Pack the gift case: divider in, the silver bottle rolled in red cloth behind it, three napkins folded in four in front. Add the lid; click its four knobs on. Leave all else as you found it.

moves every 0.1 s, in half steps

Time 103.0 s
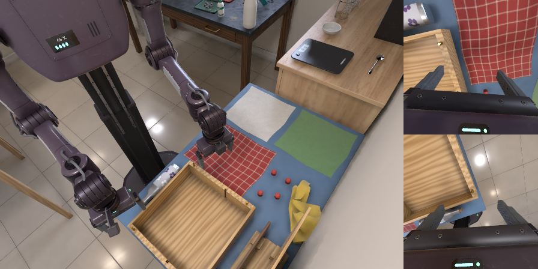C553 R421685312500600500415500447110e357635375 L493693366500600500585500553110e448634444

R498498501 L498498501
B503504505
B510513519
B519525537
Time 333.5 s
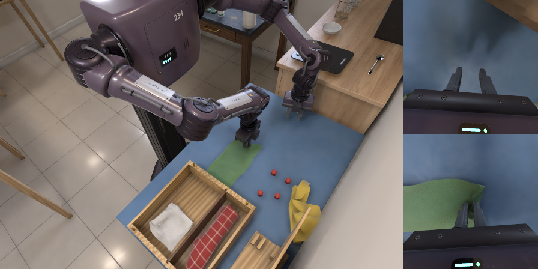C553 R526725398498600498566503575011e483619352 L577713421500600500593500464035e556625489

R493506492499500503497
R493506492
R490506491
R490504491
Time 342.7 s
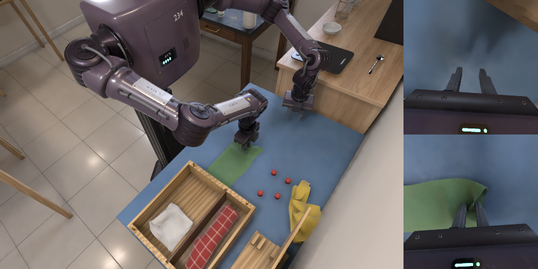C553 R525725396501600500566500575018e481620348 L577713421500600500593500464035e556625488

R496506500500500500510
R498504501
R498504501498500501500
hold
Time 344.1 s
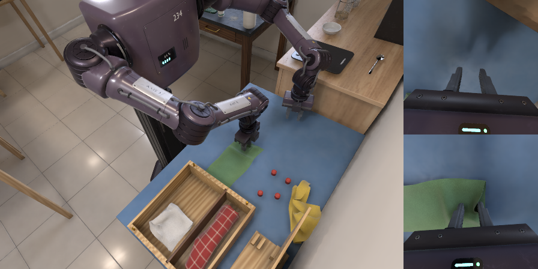C553 R525725397500600499566501575027e481620350 L577713421500600500593500464035e556625488

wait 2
R495516498498500501495
R494516496
R491516495498500501490
R491516493
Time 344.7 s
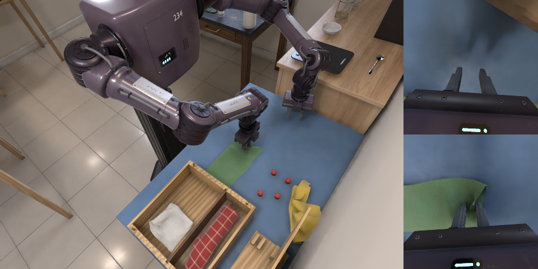C553 R525725397500600499566501575019e481620350 L577713421500600500593500464035e556625489

R488516492499500503495
R487516490
R487516488
hold
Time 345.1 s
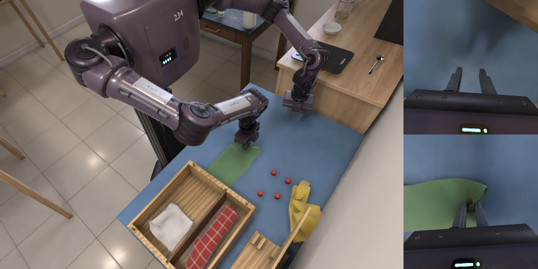C553 R525725397500600500566500575016e481620349 L577713421500600500593500464035e556625489

hold
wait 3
R487516490498500501494
R486514486496500502500
R483514485497500503492
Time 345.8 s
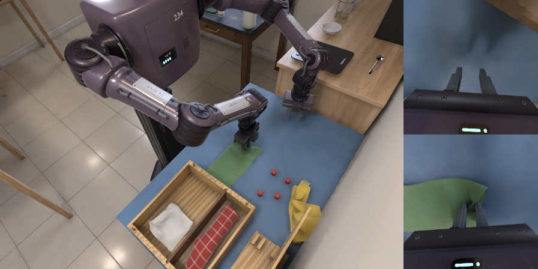C553 R525725396500600499566501575016e481620348 L577713421500600500593500464035e556625488

R483514485
R484512487497500503495
R486512486
hold
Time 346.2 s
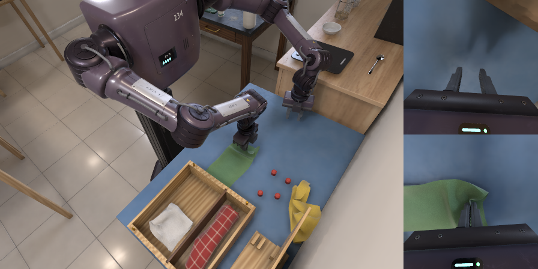C553 R523725395499600499566501575002e480620347 L577713421500600500593500464035e556625488

R490512491
hold
R490514491
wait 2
R494504496498500501500
R491506493
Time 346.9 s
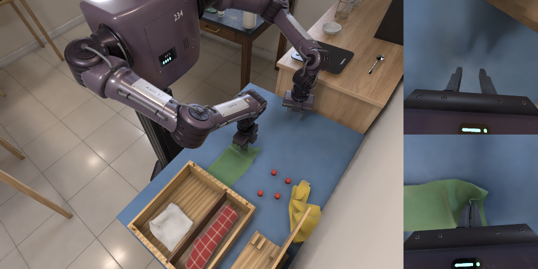C553 R523725394499600499566501575002e480620347 L577713421500600500593500464035e556625488

R491500495499500503500
R491492495
R495480498500502500500
R495472498
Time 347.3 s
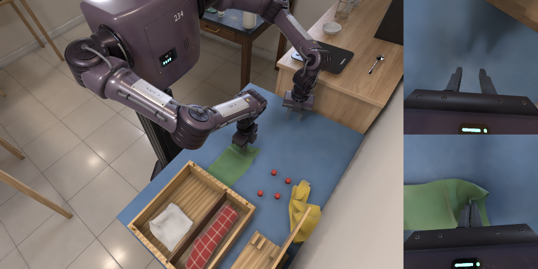C553 R522723394498600498566502575002e480619346 L577713421500600500593500464035e556625489

R493466494
R493464494
R493470494
R494480496
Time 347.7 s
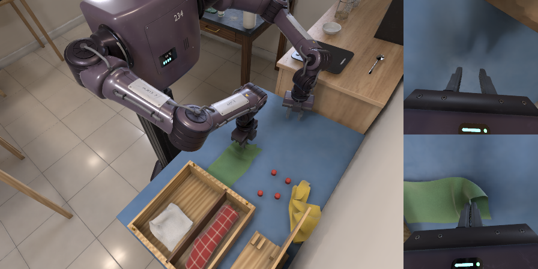C553 R521716392499600498566502575002e479615342 L577713421500600500593500464035e556625489

hold
hold
hold
hold
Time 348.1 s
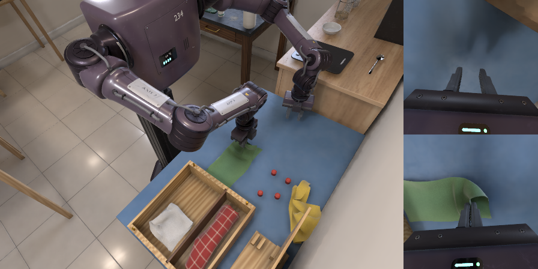C553 R521715392499600498566502575002e479615342 L577713421500600500593500464035e556625489

hold
hold
R502500506502500499500
R507504512
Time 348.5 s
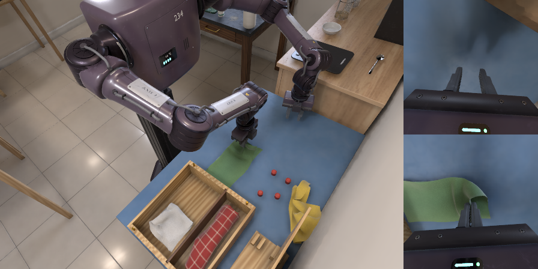C553 R522715393499600499566502575002e479615342 L577713421500600500593500464035e556625489

R513510521501498497500
R519514527501498497500
R519518525
R515520520501500497500
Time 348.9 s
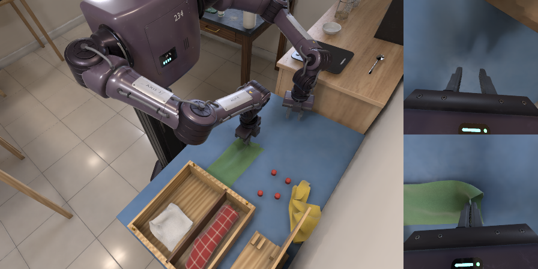C553 R526719398500600500566500575002e482617348 L577713421500600500593500464035e556625489

R510520513
R506520510
R504514509
R502508506
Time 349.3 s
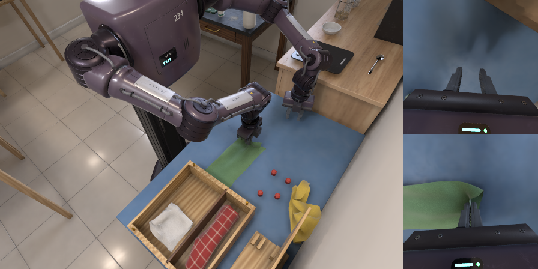C553 R528723400500600500566500575002e483620352 L577713421500600500593500464035e556625489

R499504503
hold
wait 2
R497500499500500500528
hold
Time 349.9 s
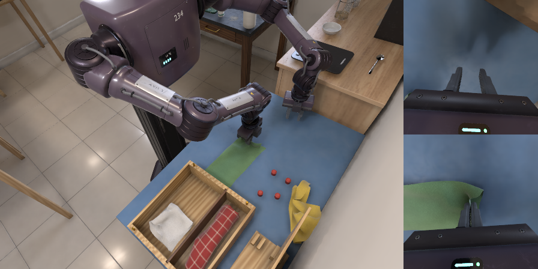C553 R528723401500600500566500575002e483620353 L577713421500600500593500464035e556625489

hold
hold
hold
hold
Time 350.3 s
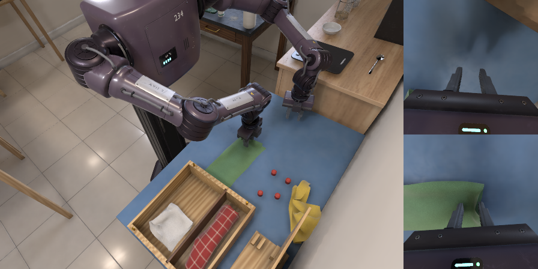C553 R528724401500600500566500575030e483620353 L577713421500600500593500464035e556625489

R498494501
R499482503
R499468503500502500503
R496456500500510500500
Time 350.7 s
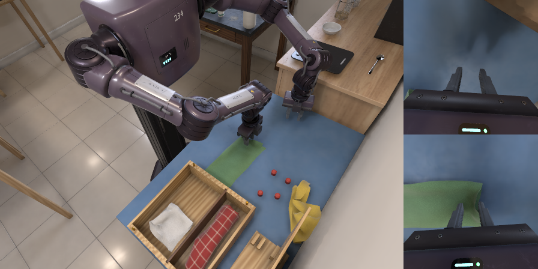C553 R528720401500600500566500575030e483618352 L577713421500600500593500464035e556625489

R490448496500518500500
R480450489500524500500
R474460485500530500500e489484468 L496496500e506492498
R471470482500532500497e490478470 L489496500499502498500e506488500
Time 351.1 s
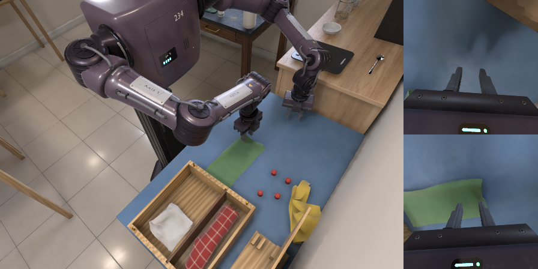C553 R526711399500600500577500564033e481615345 L577713421500600500593500464035e557624489

R468480479500534500496e490476470 L481496501499504498500e503492501
R464490476501534502500e488478470 L474494504500506500500e503494503
R462496475501534502500e485484469 L469490504500508500497e503492503
R461498473500534500500e479496470 L467490503500510500500e502494504
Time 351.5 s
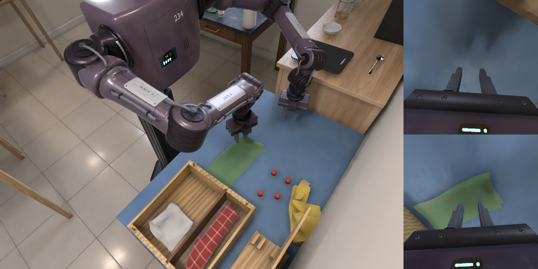C553 R518707394500600500592500539029e478610338 L572712421500600500591500460035e557622490

R461498473500532500500 L467492503500510500500e499496503
R462500475500532500500 L467492503500510500500e501496502
R463500474500534500500 L467492503500510500497e503494501
R463500474500534500500 L467492503500508500500e502496499
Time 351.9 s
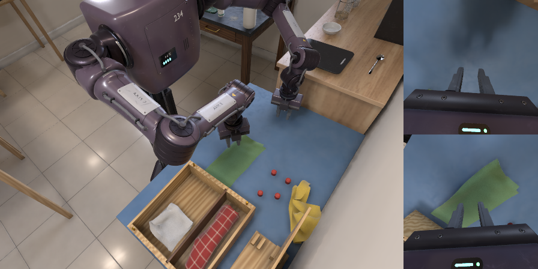C553 R510707388501600500599499514029e472611330 L565710422500600500588500452030e557620492

R461500473500534500497 L468490502500508500500
R461500473501534502497e474490472 L468490502500510500500
R463498474500534500500e479480476 L467492503500510500497
R463498474500532500500e476488477 L467492503500508500500
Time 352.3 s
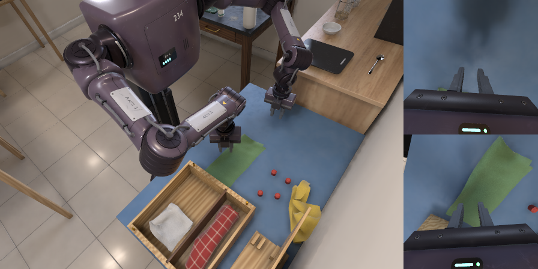C553 R502707382501600500599500487026e465610324 L558708422500600500584500446027e557619493

R462500475500532500500 L464494502502508499500e504498494
R467502477500532500500 L457496496502510499500e510494487
R472506483500532500500 L449496486500510500500e511494480
R480510493500530500500 L437502478500508500500e512502467
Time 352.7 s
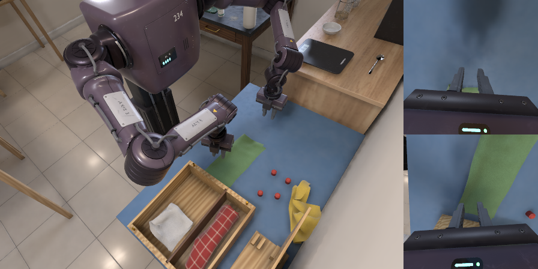C553 R495708377501600500593499463026e458610319 L549708421500600500580500441027e558618491

R486512502501528502500 L426508472500506500500e515508451
R491514504501528502500 L420510468500506500500e514512438
R493514505500528500500 L418510464500508500500e516508427
R491514506499526498500 L417512460500506500500e517502413
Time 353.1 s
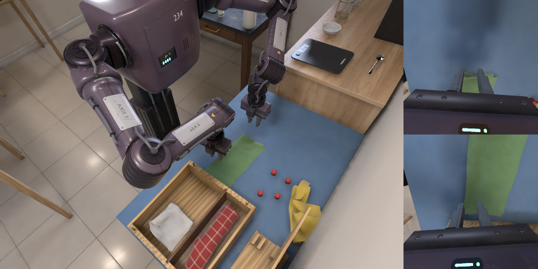C553 R493711377500600501582500443026e457614319 L532710414500600500577500436027e562620478

R491512506500520500500 L419512460500504500500e509504406
R494510502500512500500 L426512457500504500500e501508407
R496508502500506500500 L438512458e495506413
L457508468e492506437
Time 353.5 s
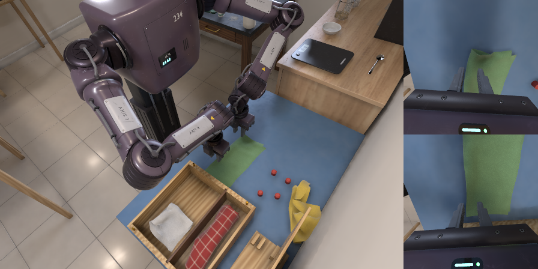C553 R492714378500600501575500434026e456616320 L517713405501600500575499434027e562621458

L473504481
R499500503 L488502492
hold
hold
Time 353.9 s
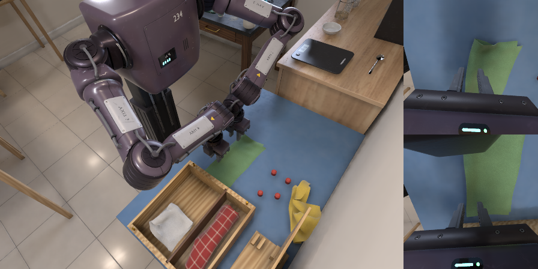C553 R492714378500600501575500434026e456617320 L513714402501600500575500434027e561623453

hold
R499504503 L496504502
R498512505500500500497 L497512503500500500496
R497520508 L498520505
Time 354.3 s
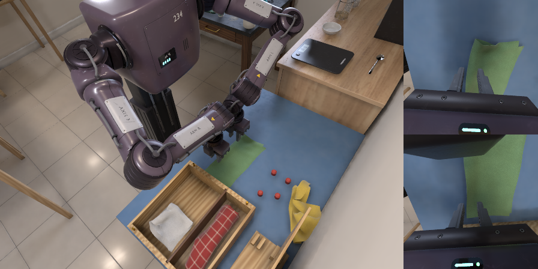C553 R492715378500600501575500434026e456617320 L513715402500600500575500434027e561623453

R497526508 L499528507500500500495
R498530505 L498530505
R498528505 L499526503
R497522503 L497522503
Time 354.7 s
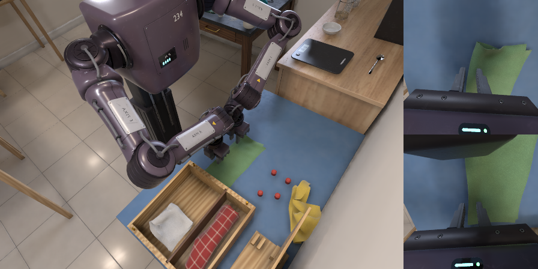C553 R492721380500600501575501434023e457621322 L513721403500600500575500434022e559626454

R498518501 L497518503
R498512501 L498512501
R498506501 L499508498
hold
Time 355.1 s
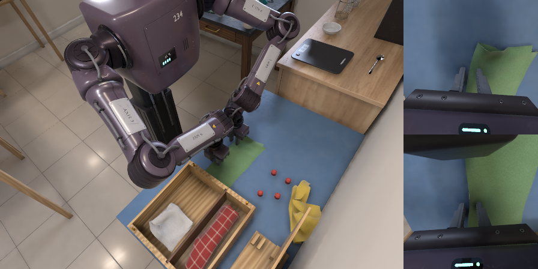C553 R492725380500600501576501434023e456623323 L513725403500600500575500434022e559627454

hold
R498500501
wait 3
R500500500499500498505 L498500501500500500506
R501500497 L500502500
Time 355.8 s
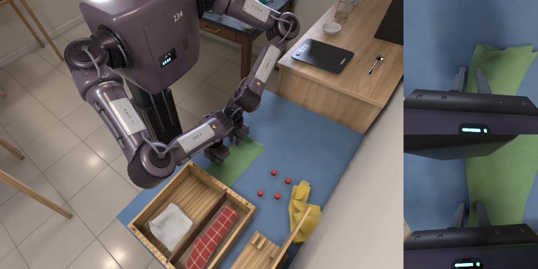C553 R492725380500600500575500434023e456623323 L513725403500600500575500434022e559627455

R501502497 L502502499
L500502500
L500504500
hold
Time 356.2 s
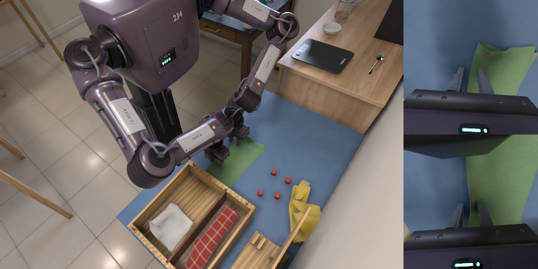C553 R492725379501600500575500434028e456623323 L514725403500600500575500434028e559627455

R498502501
L500502500
R498502501501500502494 L500502500500500500494
L498504501
R497502503500500500489 L496502502500500500490
hold
